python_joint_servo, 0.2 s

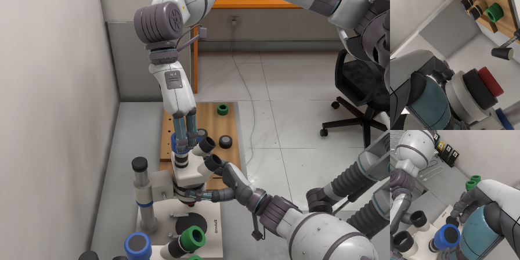R joints 129 13 -95 83 -51 62 141, 647 219 1248, 2 -1 -100, -23 97 -2, 64, tips 21 16 153, 33 100 155, 9 101 154. L joints 103 77 -119 132 102 37 -129, 621 214 1066, 99 -4 10, 4 100 0, 81, tips 21 -7 153, 34 -109 155, 9 -109 154. Torso joints 497. Base. Camera 618 868 1893, 0 -71 -70, -100 1 0
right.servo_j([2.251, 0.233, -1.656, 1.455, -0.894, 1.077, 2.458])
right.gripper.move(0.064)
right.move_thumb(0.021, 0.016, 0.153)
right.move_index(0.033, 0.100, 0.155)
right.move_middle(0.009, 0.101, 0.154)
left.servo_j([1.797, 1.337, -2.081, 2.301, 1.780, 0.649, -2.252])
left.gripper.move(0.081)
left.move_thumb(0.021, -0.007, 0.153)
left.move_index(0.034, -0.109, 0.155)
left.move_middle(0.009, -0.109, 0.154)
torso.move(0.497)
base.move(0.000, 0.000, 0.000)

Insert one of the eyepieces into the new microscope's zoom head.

right.servo_j([2.252, 0.236, -1.640, 1.447, -0.882, 1.121, 2.407])
right.gripper.move(0.062)
right.move_thumb(0.021, 0.018, 0.153)
right.move_index(0.033, 0.098, 0.155)
right.move_middle(0.009, 0.099, 0.154)
left.gripper.move(0.067)
left.move_thumb(0.023, -0.035, 0.151)
left.move_index(0.033, -0.096, 0.155)
left.move_middle(0.009, -0.096, 0.153)
